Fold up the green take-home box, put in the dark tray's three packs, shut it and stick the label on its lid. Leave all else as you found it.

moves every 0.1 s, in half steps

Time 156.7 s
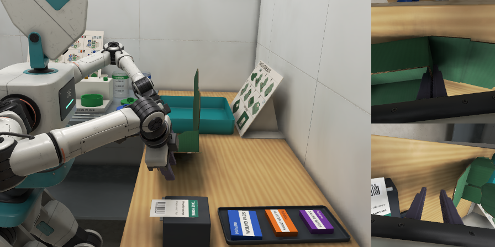C519 R493616477519579559503440580035e418574397 L497637568552579467497540592002e424562651

R500572561503492494500 L500504498510500501500
R499560554501494496500 L500504498524498501500
R500542542 L501504496530500502500
R499526534500500498500 L501504496530500502500
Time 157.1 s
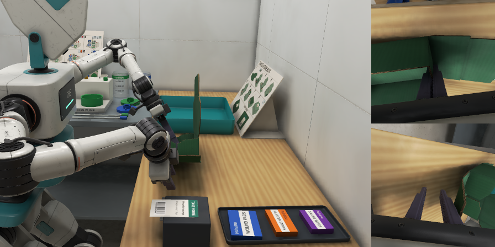C519 R493630489518577561498439579034e423577400 L497637568552583479497527596003e430558646

R500516528 L501504496530500502500e542464441
R498512528 L501504496530500502500
R498504528 L501506496530498504500
R499498526 L501506496528498504500
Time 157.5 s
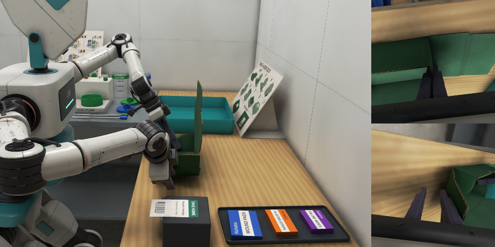C519 R493632495519577561498439579034e427577401 L497637567552586497497505600002e438551634

R501490524 L500506498520500503500
R501486524
R498488528
R499492524
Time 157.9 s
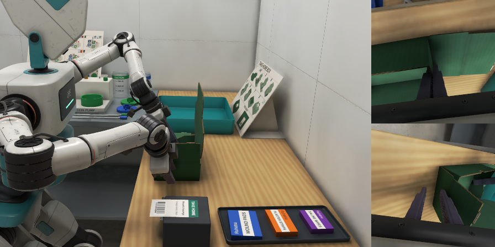C519 R492630500519578560498439579034e430576403 L498637566551586503497499600002e440550630

R500496514
hold
hold
hold
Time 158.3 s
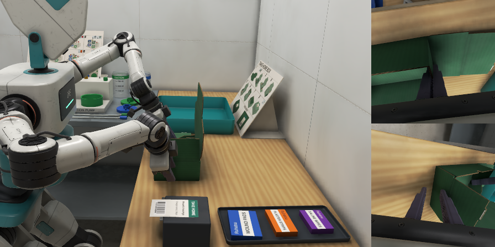C519 R492630502519577560498439579034e431576404 L498637566551586503497499600002e440550630

R502470502
R503446506e503478504
R503456525e515478512
R500486542e527484522
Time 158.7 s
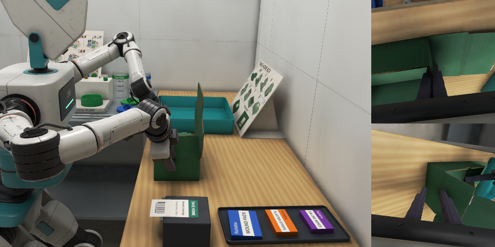C519 R493622505519578560498439579033e433573406 L498637566551586503497499600003e440550630

R500502548496498499500
R498506548492498499500
R497510536482500500500
R498518518472500500500
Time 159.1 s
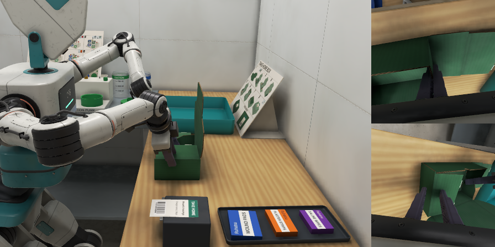C519 R493623513519583552497448585034e440568412 L497637567551586503497499600003e439550630

R499520508466500499500
R499524506462500499500
R499530504462500501500
R500540502462500501500
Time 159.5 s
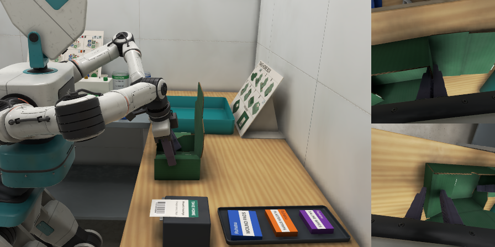C519 R493625514520594529497472596035e449560424 L497637567552585503497499600003e440550630

R500546500462500501500e537470573
R500540498462500499500
R500540498468500498500
R501544496476500499500
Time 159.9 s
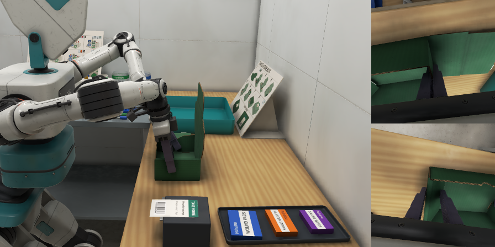C519 R492633514521598505496496600035e456555439 L497637566552586503497499600003e440550630

R501532496486500500500
R502514498494500499465
R503504496
R501502492
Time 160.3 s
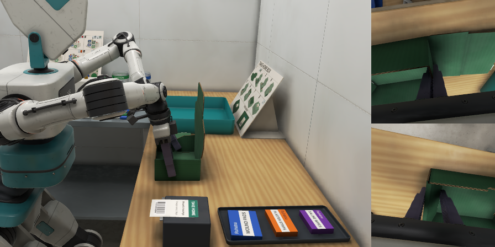C519 R493636514521598501496500600035e457555443 L497637566552586503497499600003e440550630

R503500490
R503500490
R503500490
R503500492 L500506502504500503526
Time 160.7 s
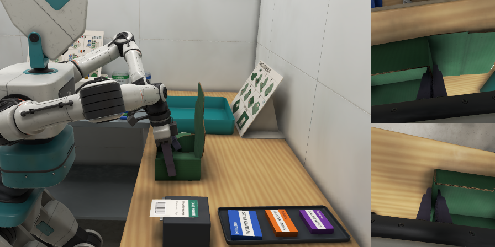C519 R493635511521598502496499600009e456556440 L498637566551586503497499600003e440550630

R502500498
hold
hold
hold
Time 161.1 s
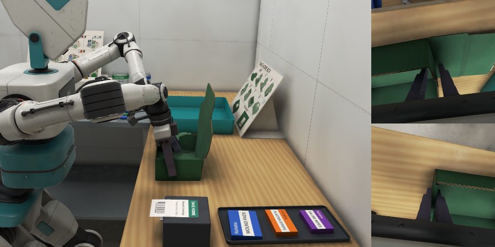C519 R493635511521598501496500600009e456556440 L497637566551586504496497600029e440550629

hold
hold
hold
L500498500
L496492499
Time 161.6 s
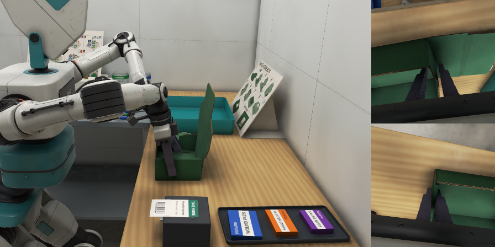C519 R493635511521598501496500600009e456556440 L497637566551586504496497600029e440549629

L490482499
L472454496
L456424494
L455416492498500502500e460454511
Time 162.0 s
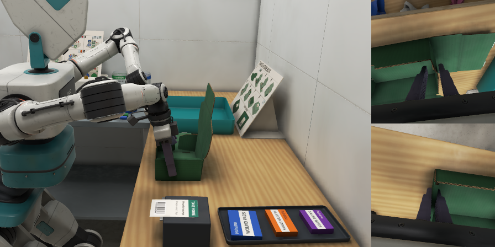C519 R493635511521598501496500600009e456556440 L492627566551586504497497600029e436544631

L465424489495500505500
L493448479486502512500
L521470466476502517500
L536480460471502520500
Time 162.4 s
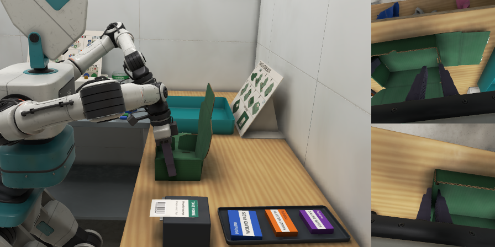C519 R493635511521598501496500600009e456556440 L489615561544590495497507600029e432542633

L538482459469504520500
L538486455467504520500
L537488450467504518472
L535494438468504514500
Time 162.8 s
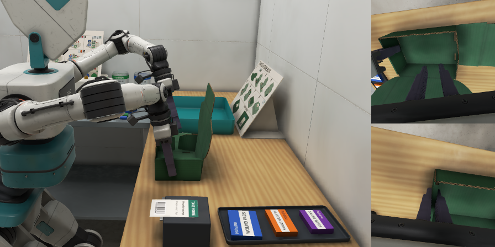C519 R493635511521598501496500600009e456556440 L498611551529591472497530595029e437549633

L532500428466506512500e533534480
L532508413464506509500
L531514403465504507500
L527518401465504505500
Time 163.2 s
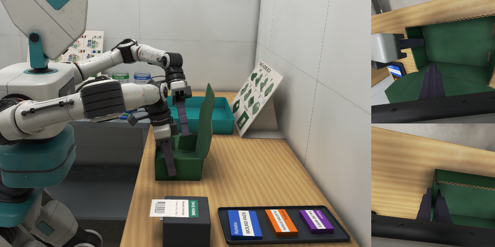C519 R493635511521598501496500600009e456556440 L505613533520583448497553585000e445558627

L525516404467504504500
L517520418477502503500
L509522433490500501500
L503514460496500499500
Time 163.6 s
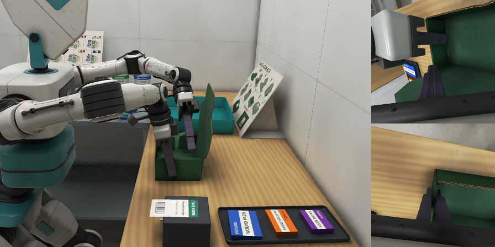C519 R493635511521598501496500600009e456556440 L508617514517574435497567575000e452567618

hold
hold
hold
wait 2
R498500500
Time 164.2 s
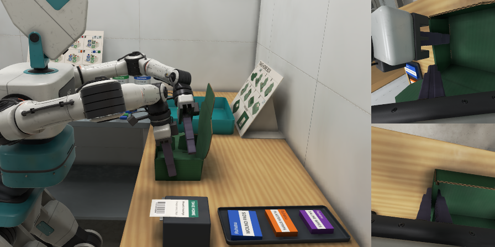C519 R493635511521598501496500600009e456556440 L508618513517573434497567574000e452568617

R496498499 Le498492500
R498498500500500502500 L498498500
hold
R500500500500500500500
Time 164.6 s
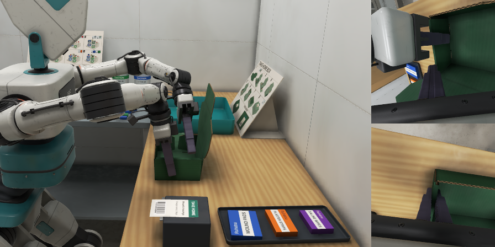C519 R493635511520598501496500600009e456556440 L508617513517573434497567574000e452567617

L500502502
L500506502
L502516500
L502524500
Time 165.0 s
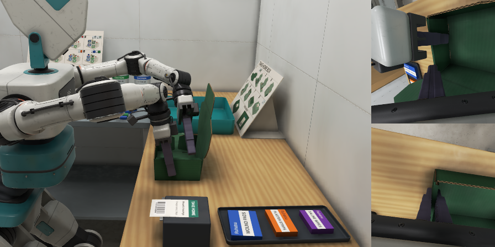C519 R493635511521598501496500600009e456556440 L508619513517573434497567574000e452567617

L502528500500502500500
L502522500
R500498502 L502518500
hold
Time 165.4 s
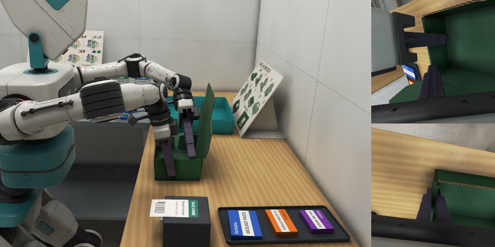C519 R493635511521598501497500600009e456556440 L508622513516573433498568573000e453570618

hold
R500498502500500500507 L502522502
L502526502
R500502502 L502530502
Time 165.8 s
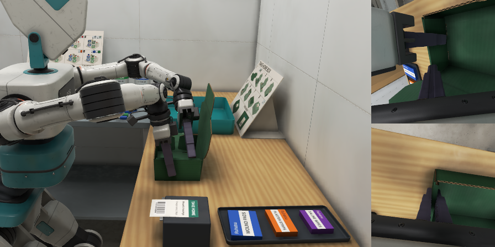C519 R493635511521598501497500600009e456556440 L509622513516572433498569573000e452570618

R502508502 L502536502
R502512502 L500538502
R502518502 L500540502
R504522503 L500540500
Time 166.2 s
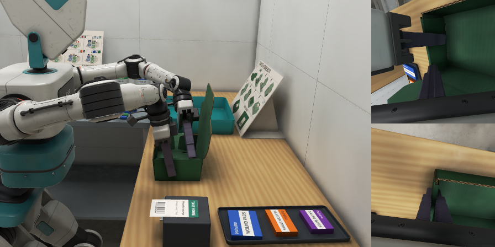C519 R493636511521598501497500600009e457556440 L509622513517571432499569572000e452571619

R504526503 L500540500
R504526501
R502524502500500502507 L500540500
R502520502
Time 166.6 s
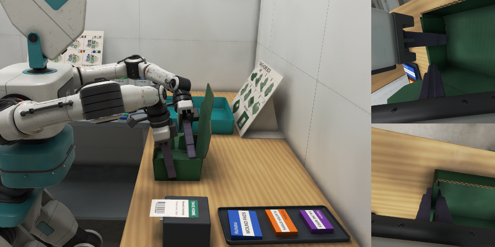C519 R493637511522598500497500600010e457557441 L509622513517571432499570572000e452572619

hold
hold
hold
hold
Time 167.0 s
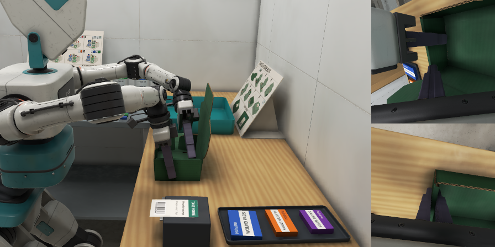C519 R493637511522598500497500600010e457557441 L509623513517571432499570572000e452572619

hold
hold
hold
hold
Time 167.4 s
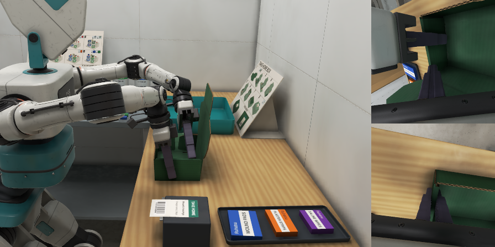C519 R493637511522598500497500600009e457557441 L509623513517571432499570572000e452572619

hold
hold
hold
R502514502502500502490 L499494506
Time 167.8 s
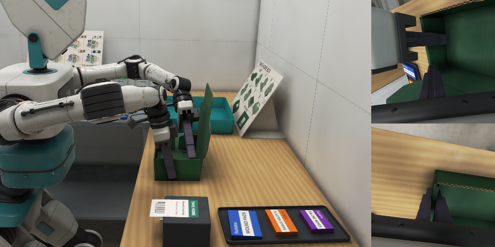C519 R493637511522598500497500600009e457557441 L509623513517571432499570572000e452572619

L496454516508500501535
L486436543504498499500
L474450575504496497500e461464563
L469470593e449476578
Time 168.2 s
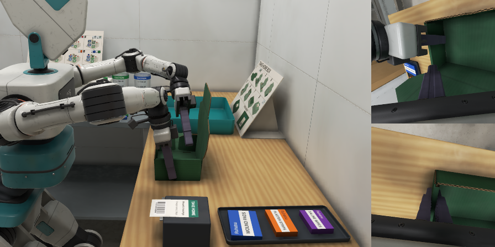C519 R493638511521598501497499600009e457557440 L506614520517573434498567574000e447565626

L467478598502498498500e443490581
L464482600502498498500e439500579
L464480602502498498500e434502574
L466480602502498498500e430506567
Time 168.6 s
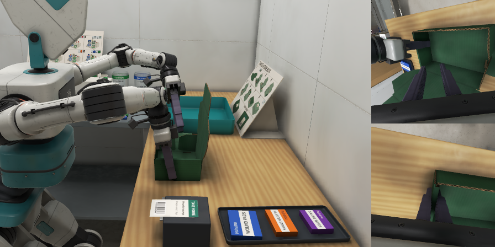C519 R493638511521598501497500600009e457557441 L499609542521574436498566575035e434564644

L468480601502500498500e429510561
R500508500508500501500 L472478601502500498500e433510552
R500508498518500502500 L478478604504500501500
R500508498522500501500 L484474603504500501500
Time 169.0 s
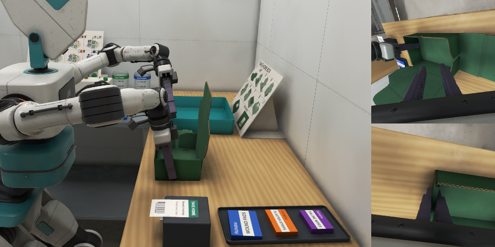C519 R493638511521598507497493600009e456558437 L491603567523575438498564577035e419566656

R500508498522500503500 L492470604
R500508498522500503500 L496472606504500501500
R498508498522502501500 L496474606
R498508498522500503500 L498480605504500501500e472498510
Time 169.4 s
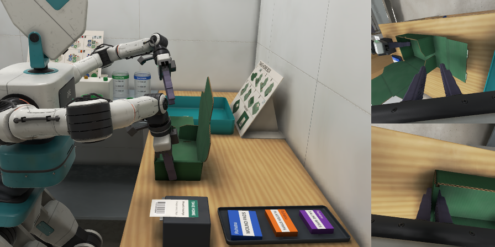C519 R493638511521595523497477597009e451563426 L490596590524576439498563578035e409569661

R498508498522500503500 L499494601506500501500
R498508498522500503500 L499520587508500501500
R498508498520500503500 L499548566508500501500
R498508498512500502500 L502568518
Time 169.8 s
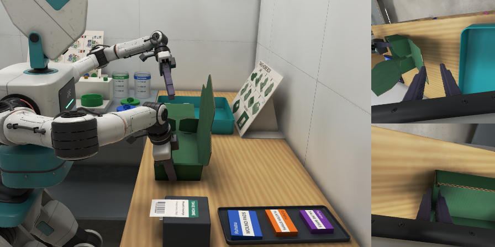C519 R493638511520590539497461592009e446569418 L489600609523579443498559581035e404570663

R498508500 L502578472
L503584444498500500500
L503584434496500499500
L503580432496500499500e515510496
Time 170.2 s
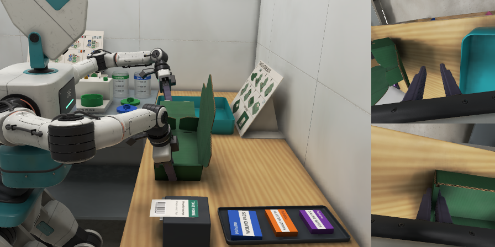C519 R493638510520589540497459591009e445569417 L490616601523578442498560580035e404575663

R498508500498500502500e503490506 L503572436496500499500
R498508502488500500500e515482522 L503550450
R498508502476500501500e529476542 L501532464
R498508502470500500500e533470553 L502520470
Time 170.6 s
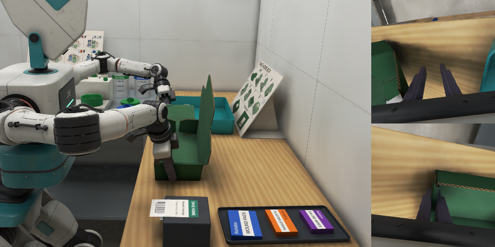C519 R493638511520593532497468595009e448565422 L490630588523577441498561579035e408576662

R498508502470500500500 L502514472
R498510502470500500500 L502506472
R498510502470500500500 L502500472
R498510502470500500500 L501492474
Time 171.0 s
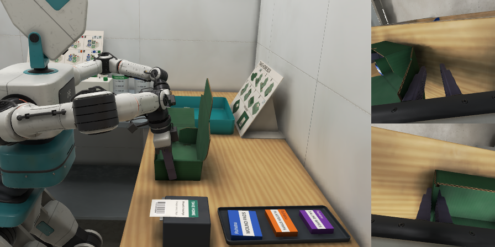C519 R493638511521597511497489599009e455559434 L490632582523577441498561579035e411576661

R498510500470500500500 L501486474
R498508500480500501500 L501488474
L503490474498500500500
R499508496 L502494484
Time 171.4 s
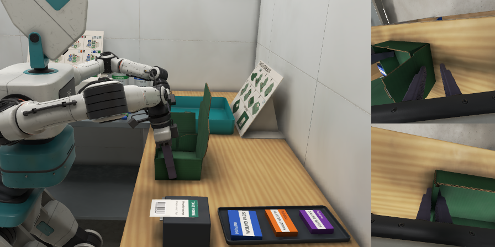C519 R493638512521598499497501600009e457557442 L491629576523577441498561579035e414575660

L501498494
hold
hold
L504472501
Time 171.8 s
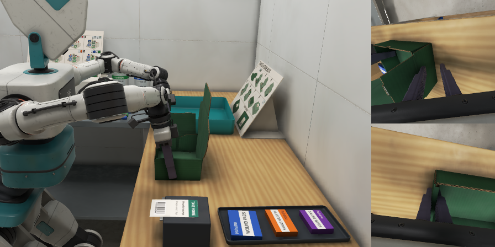C519 R493638512521598499497501600009e457557442 L491629575523577440498562579035e414575659

L506446497
L507458479
L503486460
L502502452504500501500e531484482
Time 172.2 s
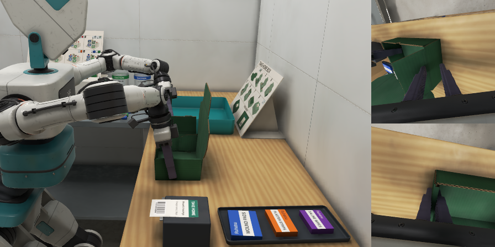C519 R493638512521598499497501600009e457557442 L492622572523577441498561579034e417573658

L502506454510502501500e535474476
L501510466520502501500
L498518482530500502500
L499520492534500503500
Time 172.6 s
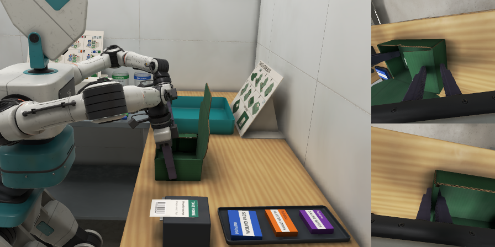C519 R494638511521598499497501600009e457557442 L492623565523585453498549587035e425566652

L501520496536500503500
L500524498536500501500
L500526500538500501500
L500530500538500503500
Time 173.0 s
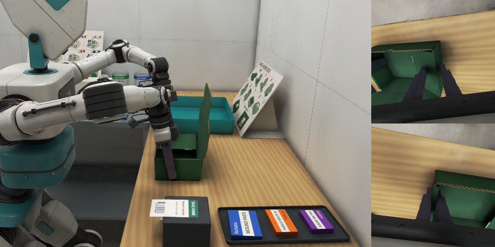C519 R493638511521598499497501600009e457557442 L492625564522594473498528596035e434558641

L500536502536500503500
L499544504530500500500
L501546504524498501500e530492454
L501534504516498502500e518494470
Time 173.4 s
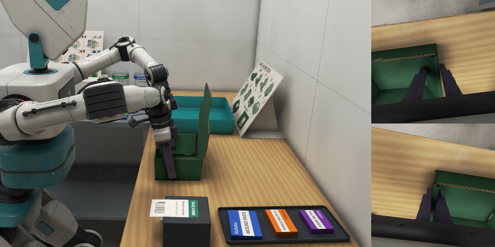C519 R493638512521598499497501600009e457557442 L492632564522597496498505600035e442555630

L501516504506500501465
L501506508
L501502510
L501500510
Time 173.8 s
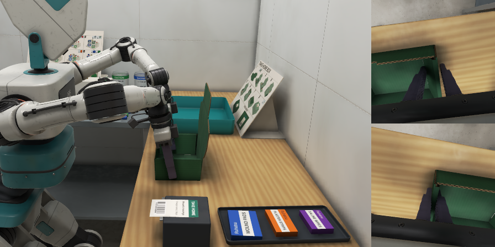C519 R493638512521598499497501600009e457557442 L492635565521598500497501600032e442555629

L503500508
L503500510
R499508496496500501519 L503500510
hold
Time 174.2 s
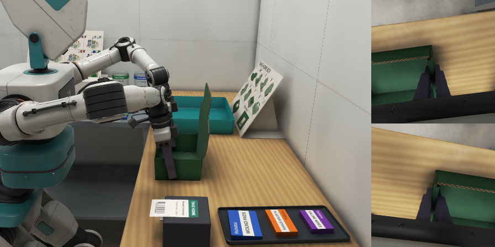C519 R493638512521598499498501600009e457557442 L492634567521598499497501600009e441555631

hold
hold
hold
hold
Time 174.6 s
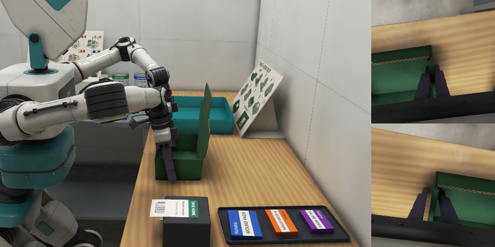C519 R493639511521598498498503600028e458557443 L492634567521598500497500600009e441555631

hold
R498492500
R496480501
R490450503
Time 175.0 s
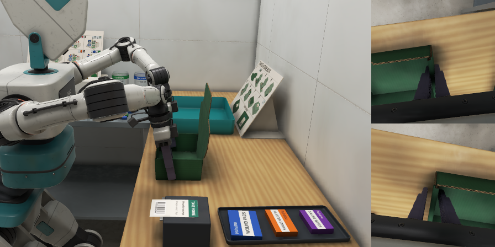C519 R493637512521598498498503600028e457556443 L492634567521598500497500600009e441555631

R484420502e482458498
R483408504e478452497
R487416508504500501500
R505440523514500500500
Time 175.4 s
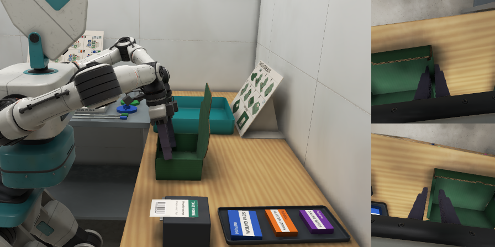C519 R489619513521598499497502600028e453547442 L492634567521598500497500600009e441555631

R525464538524500499500
R536480545531500498500
R538484549534500499472
R537488555534500499500
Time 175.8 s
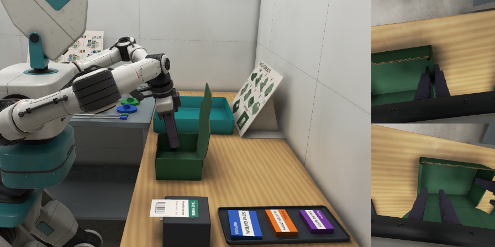C519 R496612522522596520497480598028e454551439 L492634567521598500497500600009e441555631

R536492561534500501500
R531498573534500503500
R525506582534498504500e520534517
R522512590533496506500e523538525
